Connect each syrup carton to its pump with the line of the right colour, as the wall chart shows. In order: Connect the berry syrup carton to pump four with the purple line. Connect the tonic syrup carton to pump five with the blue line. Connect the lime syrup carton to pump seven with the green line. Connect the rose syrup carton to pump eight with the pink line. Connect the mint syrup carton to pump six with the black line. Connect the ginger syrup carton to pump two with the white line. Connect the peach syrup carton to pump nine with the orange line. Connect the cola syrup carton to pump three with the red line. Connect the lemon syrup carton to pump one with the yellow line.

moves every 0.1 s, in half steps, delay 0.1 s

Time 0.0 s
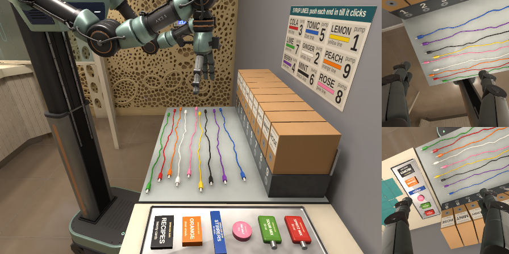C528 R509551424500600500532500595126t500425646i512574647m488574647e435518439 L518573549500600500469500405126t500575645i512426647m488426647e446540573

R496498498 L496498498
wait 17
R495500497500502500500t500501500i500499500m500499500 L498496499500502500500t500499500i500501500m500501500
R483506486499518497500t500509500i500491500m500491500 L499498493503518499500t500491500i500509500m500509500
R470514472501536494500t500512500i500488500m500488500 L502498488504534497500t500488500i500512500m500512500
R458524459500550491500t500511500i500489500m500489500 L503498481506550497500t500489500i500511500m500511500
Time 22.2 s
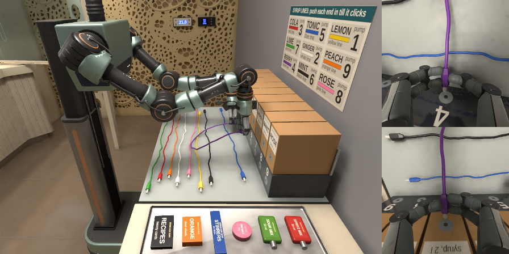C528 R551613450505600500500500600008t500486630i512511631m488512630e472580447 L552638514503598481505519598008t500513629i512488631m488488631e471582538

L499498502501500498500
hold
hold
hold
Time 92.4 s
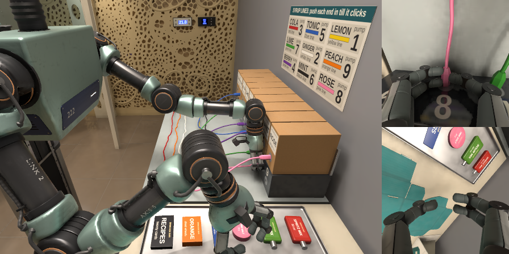C528 R528605324540592499578467553025t500478630i512520631m488521631e441599322 L560639427509599491505509599008t500514630i512489631m488489631e477573447

hold
L510494503
L503494504
L496494503
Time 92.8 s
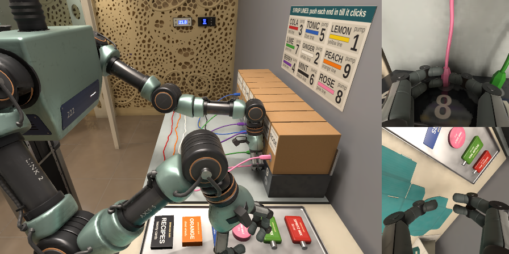C528 R528605324540592498578467553025t500478630i512520631m488521631e441599322 L560639427509599491505509599008t500514630i512489631m488489631e477573447

L494494503
hold
L495496502
hold
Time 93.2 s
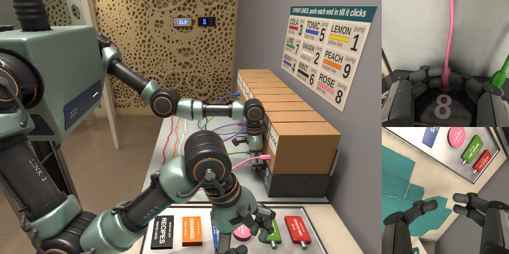C528 R529606324540592498578467553025t500478630i512520631m488521631e441599321 L560639427510599491505509599008t500514630i512489631m488489631e475576446

hold
R487498507510510503500 L496496503t500485489i500513492m500513492
R475496514520522504500 L499496502t500495497i500505498m500505498
R465496520528532506500 Lt500501500i500499500m500499500
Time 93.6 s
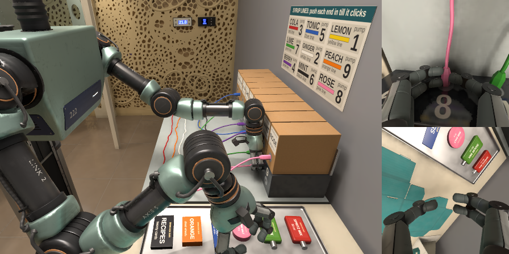C528 R528606325539592500579466550025t500478630i512520631m488521631e441599321 L560639427510599491505509599008t500514630i512489631m488489631e475576446

R461498522534538509500 L498494504t500502500i500498500m500498500
R461498522537540511500 L498494504t500503500i500496500m500496500
R461498522537540511500 L496490503t500505500i500496500m500496500
R464496521532536508500 L490478501t500506499i500492499m500492499
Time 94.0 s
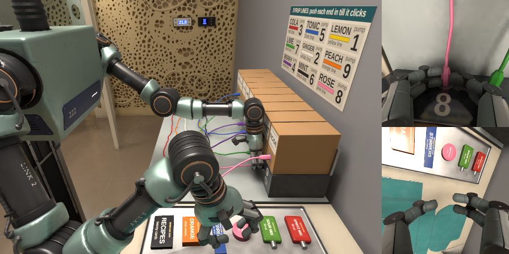C528 R520605329536593512591463519025t500478630i512520631m488521631e436599314 L560638428510599491505509599012t500516630i512487631m488487632e475576447

R470496518526528507500 L480464503498500499500m500494499
R483496511516514504500 L471442503493500496500
R494498503 L464424503487500495500t500501500i500498500
R497498501500500500500 L458408507483498493500
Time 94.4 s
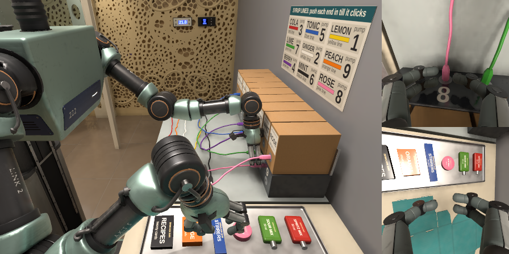C528 R514605333534591522594466493025t500478630i512520631m488521631e431597308 L557630428512599489505511599024t500521629i512480630m488480631e471581446

L454404514480492494500
L451416528479480498500
L452438547478466502500
R499498502 L452464567476452507500
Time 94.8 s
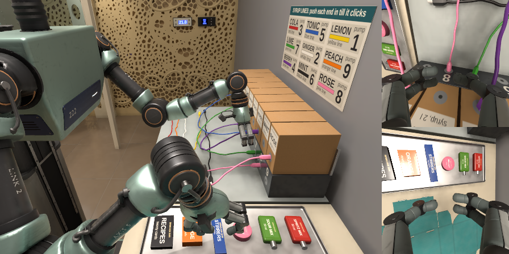C528 R514605333534591522594466493025t500478630i512520631m488521631e430597307 L547610432518595476496526597025t500522629i512479630m488479631e463590452

L453484584474440511500
L452494590483434507500
L451496592494432503500
L452494590494434508500
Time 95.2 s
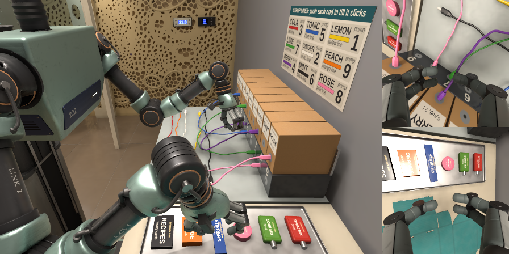C528 R515605333534591522594466493025t500478630i512520631m488521631e431597308 L538607447525592471460537584025t500522629i512479630m488479631e457596466

L454494589487436516500
L455496592479434527500
L455496592473434533500
L455494592484432530500
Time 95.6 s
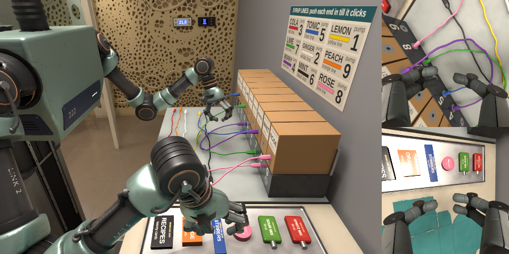C528 R514605333534591522594466493025t500478630i512520631m488521631e431597308 L528606468526593475418535545025t500522629i512479630m488479631e446594496

L456494586498436524500
L460494570502446517500
L469494554501456512500
L481496531501474507500
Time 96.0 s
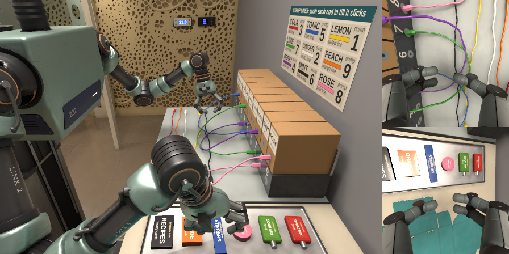C528 R514605333534591522594466493025t500478630i512520631m488521631e431597308 L519605485520596482402521504025t500522629i512479630m488479631e438586512

L493498512
hold
hold
hold
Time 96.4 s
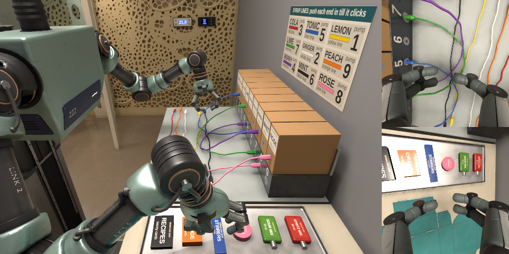C528 R515605333534591522594466493025t500478630i512520631m488521631e431597308 L518605488519597483402519497025t500522629i512479630m488479631e438585514

hold
L496498498
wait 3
B500503500
B500510500
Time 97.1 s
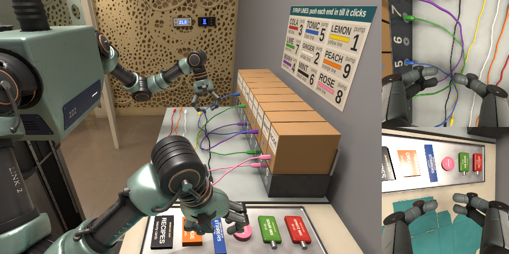C528 R515605333534591522594466493025t500478630i512520631m488521631e431597308 L518605488519597484402519497025t500522629i512479630m488479631e438586514

B500521500
B500533500
B501544500
B501552501
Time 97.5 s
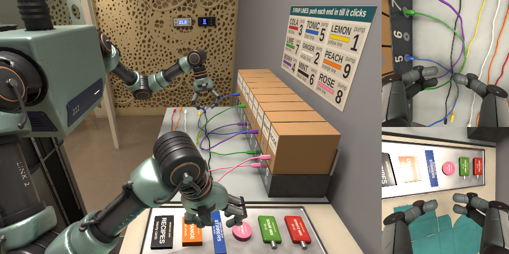C528 R515605340534591522594466493025t500478630i512520631m488521631e431597316 L518605495519597484402519497025t500522629i512479630m488479631e438586521

B501559501
B500563500
B500566500
B501568500
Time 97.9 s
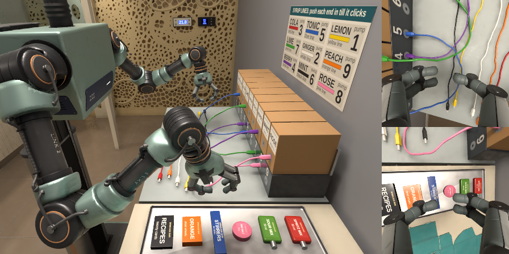C528 R516605365534591522594466493025t500478630i512520631m488521631e432597340 L519605520519597484402519497025t500522629i512479630m488479631e439586546

B501568501
B501564501
B500559500
B501553500
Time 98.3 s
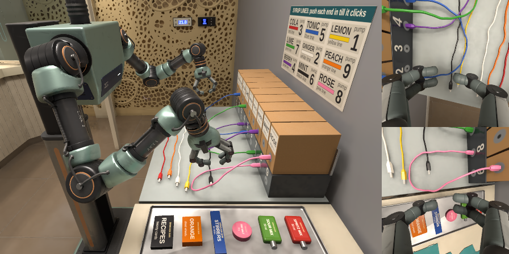C528 R517605395534591522594466494025t500478630i512520631m488521631e434597368 L520606549519597483402519497025t500522629i512479630m488479631e440586574

B500544500
B500534500
B500523500
B501512500
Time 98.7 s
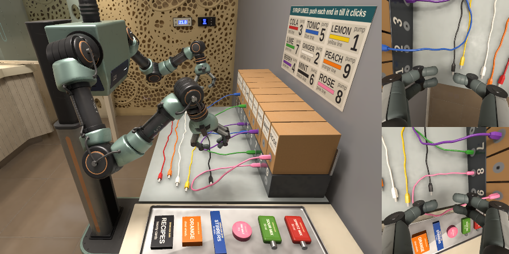C528 R518605414534591522594466494025t500478630i512520631m488521631e434597388 L521606569519597483402519497025t500522629i512479630m488479631e441586593

L498496495500500500500
hold
hold
hold
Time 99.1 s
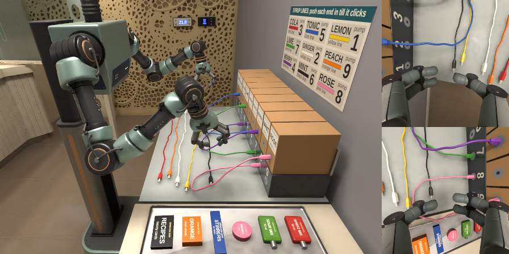C528 R518605416534591522594467494025t500478630i512520631m488521631e434597390 L521605571519597483402519497025t500522629i512479630m488479631e441586597

hold
hold
hold
hold
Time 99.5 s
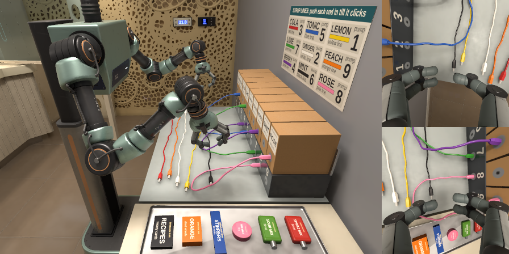C528 R518605417534591522594466494025t500478630i512520631m488521631e435597391 L521605571519597483402519497025t500522629i512479630m488479631e441585597

R497524494494500506500 L496524500505500503500
R494552490489502512500 L493554505511498506500
R492576489487502516500 L490576506517498507500
R491584486484502517500 L490584506519498508500
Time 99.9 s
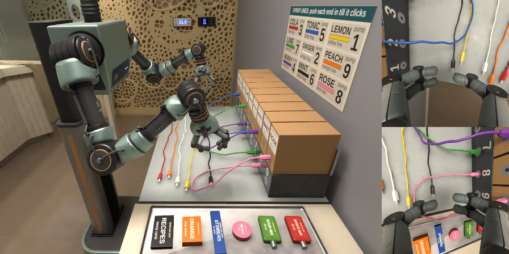C528 R518611415530594518595470494025t500478630i512520631m488521631e434599395 L521611572517598487402517497025t500522629i512479630m488479631e440589593

R490582485483502518500 L489582503519498508500
R492564489485502515500 L491564504515498506500
R494536494 L495536502
L497510501504500502500
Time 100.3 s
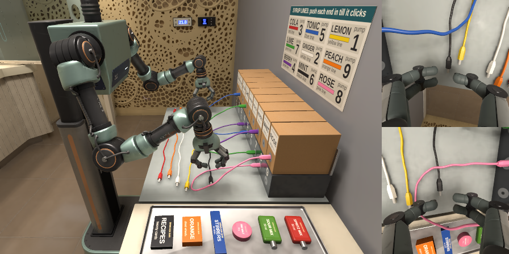C528 R516627412518598508598482496025t500478630i512520631m488521631e433603405 L519628573512599499401512497025t500522629i512479630m488479631e437597583

hold
R498498499500500500500
L498498499
hold
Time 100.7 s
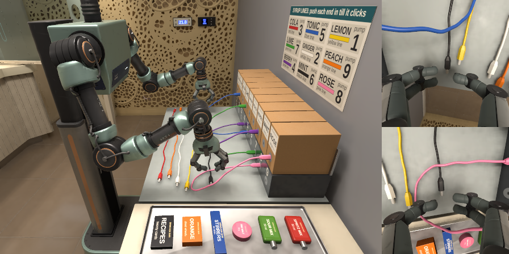C528 R516629412518598507598482496025t500478630i512520631m488521631e433604406 L519629573511599501401511498025t500522629i512479630m488479631e438598581

hold
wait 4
L500498500
hold
hold
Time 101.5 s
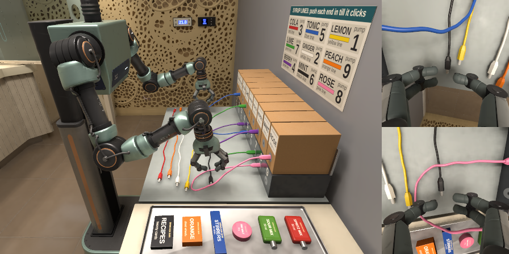C528 R516629412518598507598483496025t500478630i512520631m488521631e433604406 L519629573511599501401511497025t500522629i512479630m488479631e438598581

hold
R500518509491502509500 L501518498501500510500
R501538519484502517500 L504538497504500522500
R504550527480502521500 L505550498500500530500
R505554525480502521500 L504554497498502529500
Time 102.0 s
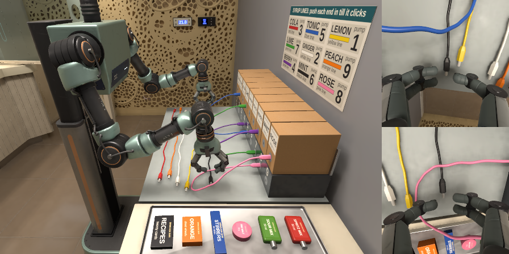C528 R516634414510599500599490496025t500478630i512520631m488521631e437605418 L519635573501600502400501498025t500522629i512479630m488479631e444599574

R501546519484500517500 L501550498507502522500
R497536510491500509500 L496538498516500513500
R496528503 L495526497515500506500
R496520498498500499500 L494516499509500500500
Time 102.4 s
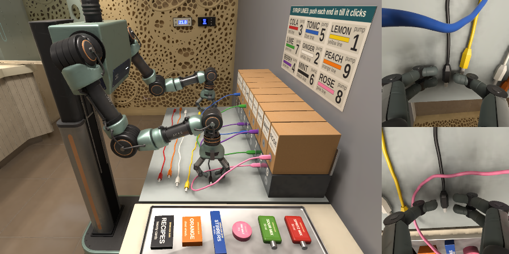C528 R517643418499600490600500496025t500478630i512520631m488521631e439605426 L520644573486599506401486498025t500522629i512479630m488479631e449599568

R496510498
L497502501
Li500500501
Rt500505500i500496500m500495500 Lt500495501i500503501m500504500
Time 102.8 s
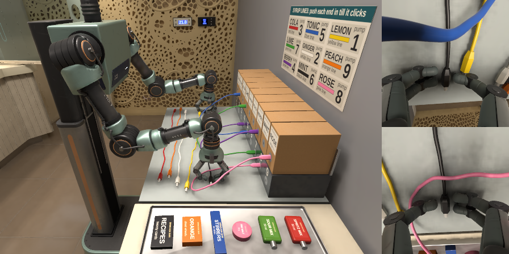C528 R516646418500599489600500496025t500478630i512520631m488521631e439605426 L519646573486599510401486497025t500522629i512480630m488479631e448600566

Rt500506500i500495500 Li500504501m500505500
Ri500495500m500494499 L497502501t500495500i500504501m500505500
Rt500504499i500495500m500494499 Lt500497500i500504501m500505500
Ri500495500m500494500 Lt500497500i500504501m500505500
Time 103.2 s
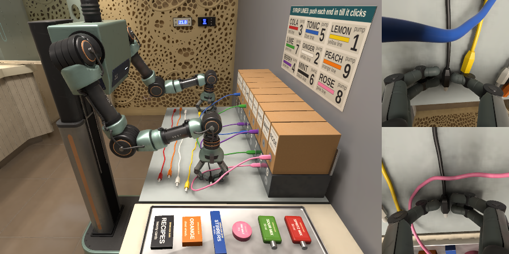C528 R516646418500599489600500496016t500483630i512516631m488516631e439605426 L519646573486599510401487497017t500517630i512484630m488483631e448600566

Rt500503500i500495500m500495500 Lt500497500i500504501m500505500
Rt500498500i500499500m500499500 Lt500502500i500504501m500500499
Rt500501499i500499499m500499499 Lt500500499i500499500m500501499
Rt500502498i500499498m500498498 Lt500497498i500501499m500503498
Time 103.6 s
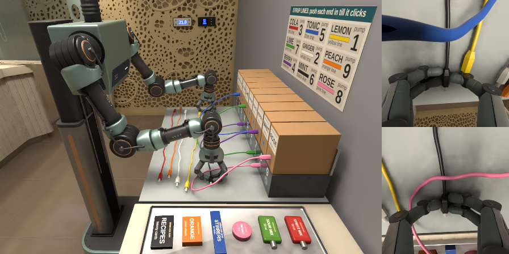C528 R516646418500599489600500496011t500484630i512513631m488512631e439605426 L519646573486599510401487497011t500516630i512488630m488487631e448600566

Rt500504498i500497498m500497498 Lt500494497i500502499m500505498
Ri500497499m500497499 Lt500493497i500503499m500506498
Ri500498500 Lt500495497m500505498
L497498501t500497499i500502500m500503499
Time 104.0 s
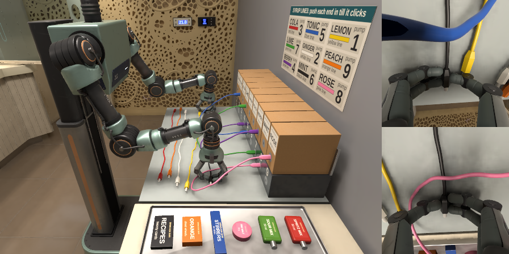C528 R516646418500599489600500496010t500485629i512512630m488512630e439605426 L519647573486599510401487497010t500515629i512488629m488488630e448600566

R500492500 L497492501t500498499i500501500
R500484500 L497484501501500498500
R498474499500500496500 L498476499501500494500
R496470500500500487500t500504499i500497499m500496499 L498470499500500487500t500497499i500503499m500503499
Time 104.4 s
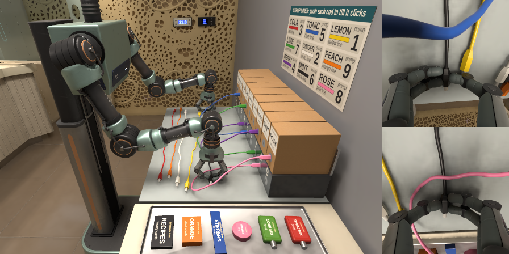C528 R517645418500599489600500496010t500485629i512512630m488512631e439605426 L519645573487599510401487497010t500515629i512488630m488488630e448600566

R494468499499500477500t500504498m500496498 L496466500498500478500m500504499
R494466499498500474500t500505498i500496498m500495498 L493466501498500474500t500496498m500504498
R496478500501500482500t500506497i500495498 L495476502499500481500t500495497i500504498m500505498
Rm500494497 Lt500494497
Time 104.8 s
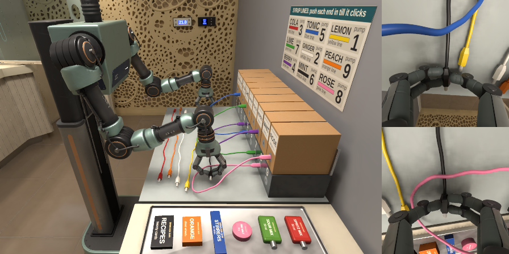C528 R516638418515598489599484496009t500485629i512512631m488511631e432607426 L519638573502600509400503497009t500515629i512488630m488488631e440601571

R501500498t500507496i500494497 Li500505498
L501500498t500493497m500506498
hold
hold
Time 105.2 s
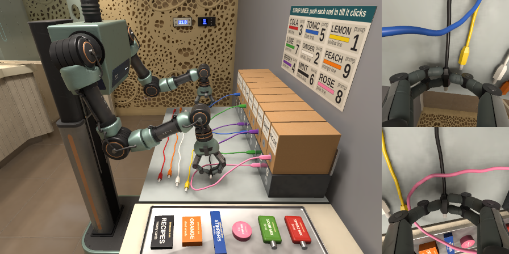C528 R517638418516598489598483496009t500485629i512511631m488511631e432607426 L519638573504600509400504497009t500515630i512488630m488488631e440601571

hold
L496498500
L496498500
hold
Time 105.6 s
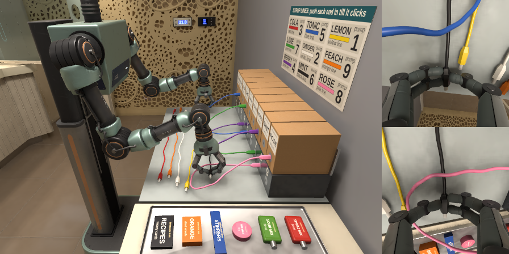C528 R516638418516598489598483496009t500485629i512511631m488511631e432607426 L519638573504600509400504497009t500514630i512488631m488489631e440601571

hold
hold
R481476497499500493500 L479474498493504496500
R466454491502498488500t500512493i500490494m500490494 L455452494488508493500t500489493i500509494m500510494
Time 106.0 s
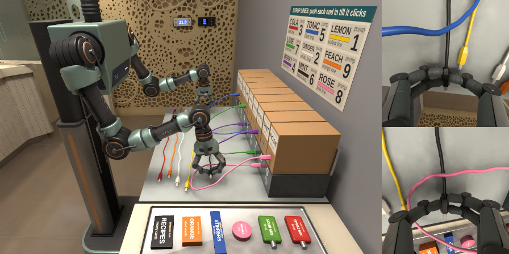C528 R516637418517598489598483496009t500485629i512511631m488511631e430607426 L518638573504600509400504498009t500514630i512488631m488489631e438601574

R461442484505498487500t500513492i500489494m500489494 L426438485482508495500t500488493i500510494m500511493
R470444475510498490500m500488494 L405440474480506499500t500487492i500511493m500512493
R483450468514498494500t500514491i500488493 L394446466482504504500
R492452464516498500500m500488493 L390450459482502508500t500486491i500512493m500512493
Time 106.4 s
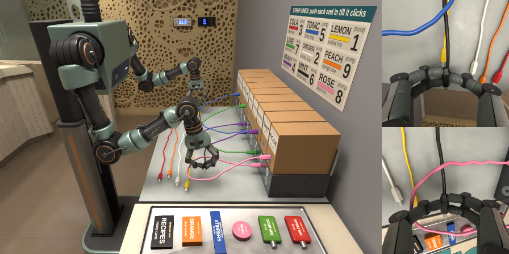C528 R510627415525597493597475496008t500486630i512511631m488511631e425608418 L505627570507600498400507502008t500514630i512489630m488489631e428597587

R497452467516498500500 L404452462485502508500m500513493
R498454474516498500500t500515490i500488492m500487492 L425454471489502508500
R497446480518496501500 L440446477489502508500t500485490i500513492m500513492
R500426484521494500500t500517489i500486492m500486492 L465426481489502503500
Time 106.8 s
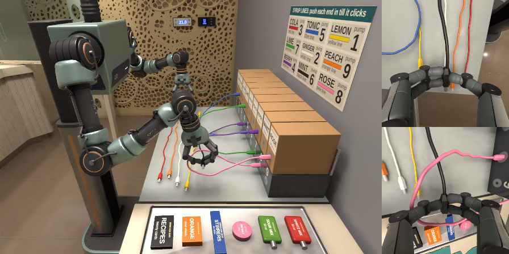C528 R509616409526596505596474495008t500486630i512511631m488511631e427599390 L484616562502599488400503503008t500514630i512489631m488489631e418573613

R507416490522488498500 L497416485490508497500t500484490m500514492
R520428501514476494500t500517488i500485491m500485491 L539428482491522488500
R531450510506466489500 L569450481492532477500t500483489i500514491m500515491
R536476517499464486500t500518487i500484490m500484491 L578478481497534471500
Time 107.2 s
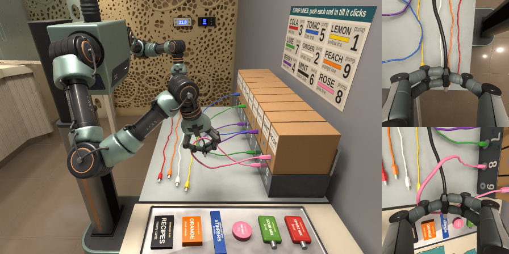C528 R511603408527595518596473501008t500486630i512511632m488511631e431590378 L485602559504598483401506511008t500514630i512489631m488489631e423561619

R536492517495466484500 L576496482506534467500t500482487i500515490
R534500516494466486500t500519486i500484489m500483490 L573502478512534465500
R536502517489462483500 L582500474515538463500i500516490m500516490
R543502521480456478500t500520485i500483488m500482489 L598502471517544464500
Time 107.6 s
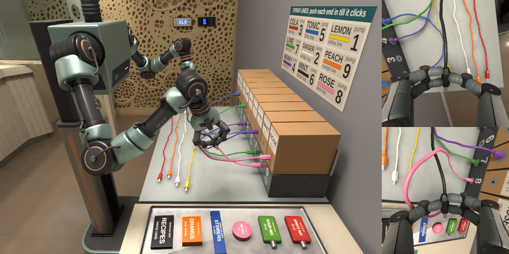C528 R519600411531592523589464527008t500486630i512511632m488511631e437592384 L502600555521596481410527535008t500514630i512489631m488489631e431586600

R549504527469450477500 L611504471518550467500t500481486i500516489m500517489
R555504529459448478500 L617504472519552474500
R550502529459450480500 L612504474523550478500
R541500524467456482500 L593502475529544479500
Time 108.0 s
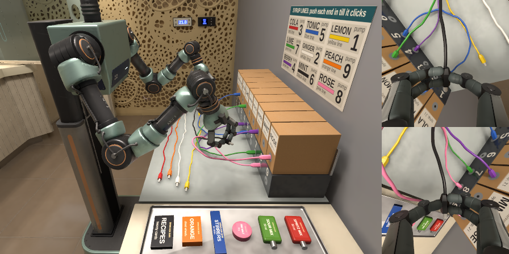C528 R530601416538591516567461563008t500486630i512511631m488511631e446597401 L525601548536591481436539567007t500514630i512489631m488489631e445598574

R525500513479470489500 L561500480525532484500
R507498504 L525496488515514490500
R499498502497498496500 L504496497
R497498501499500497500
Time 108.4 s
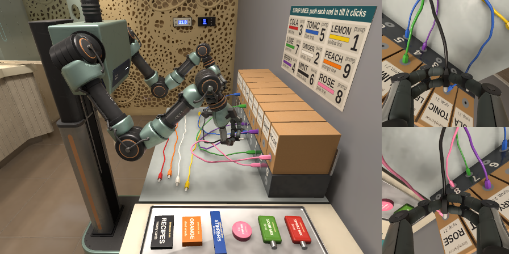C528 R537602419542590510547468582008t500486630i512511631m488511631e449599412 L540601544542590487458532585008t500514630i512489631m488489631e453599558

hold
hold
Lt500480486i500517488
R498498499 L502500501
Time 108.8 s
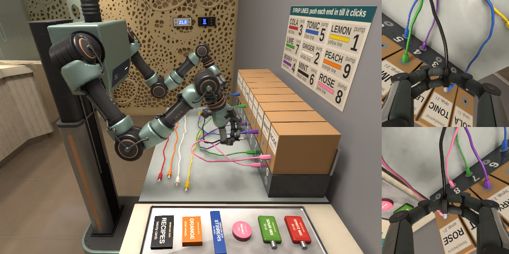C528 R537602420543590510547468582008t500486630i512511631m488511631e449599412 L540602545542590487458532585008t500514630i512489631m488489631e453599558

R498498499
hold
hold
B500496500
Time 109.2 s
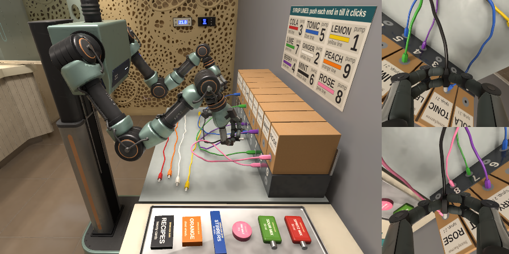C528 R537602420543590510547468582008t500486630i512511631m488511631e449599412 L540602545542590487458532585008t500514630i512489631m488489631e453599558

B500484500
B500469501
R499500490502500501500 B499455501
R499502486 B499447501
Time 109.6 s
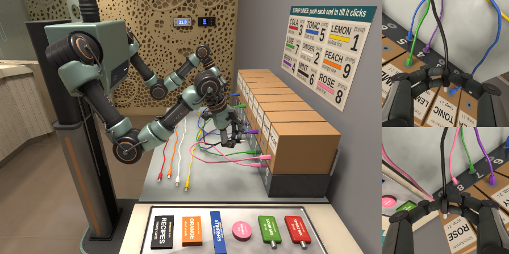C528 R537602409543590509547469582008t500486630i512511631m488511631e449599400 L540602535542590487458533585008t500514630i512489631m488489631e453599546

B499446501
B499452501
B499464500
R498494512 B500479500
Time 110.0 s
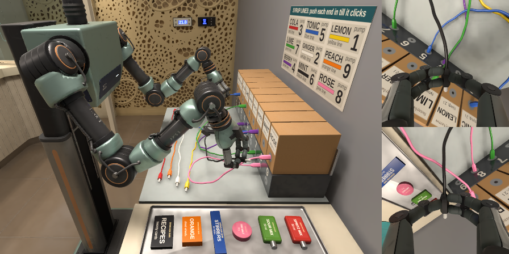C528 R536602388543590511547468582008t500486630i512511631m488511631e448599384 L539601514543590488458532585008t500514630i512489631m488489631e452599530

hold
hold
hold
hold
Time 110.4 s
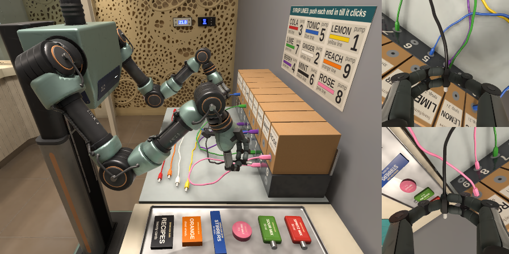C528 R536602387543590510547469582008t500486630i512511631m488511631e448599379 L539602513542590487458532585008t500514630i512489631m488489631e452599525

hold
hold
hold
hold
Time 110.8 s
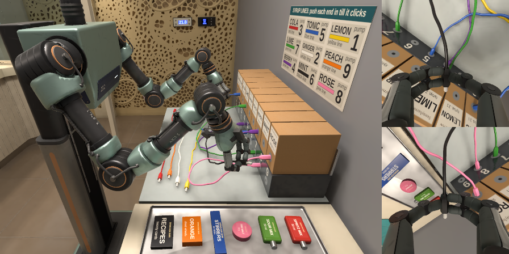C528 R536602386543590510547468582008t500486630i512511631m488511631e448599379 L539602512543590487458532585008t500514630i512489631m488489631e452599525

hold
hold
R504500530505486503500 L503500470495514502500
R511502565511470506500 L509502437491528504500
